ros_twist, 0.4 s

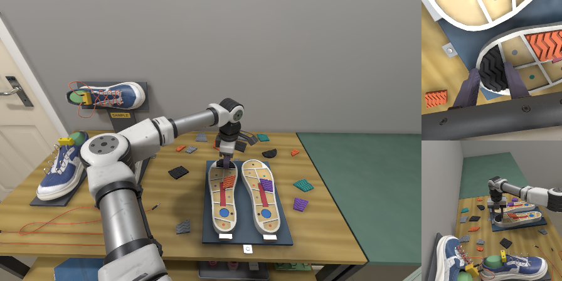R 699 -302 854, 1 0 -100, -81 58 -1, 39. Base. Camera 246 -34 1369, 72 -32 -62, -40 -91 0

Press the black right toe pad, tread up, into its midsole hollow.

twist: {linear: {x: -0.001, y: -0.001, z: -0.021}, angular: {x: 0.00, y: 0.00, z: 0.00}}
gripper: {position: 0.029}
cmd_vel: {linear: {x: 0.000, y: 0.000}, angular: {z: 0.000}}
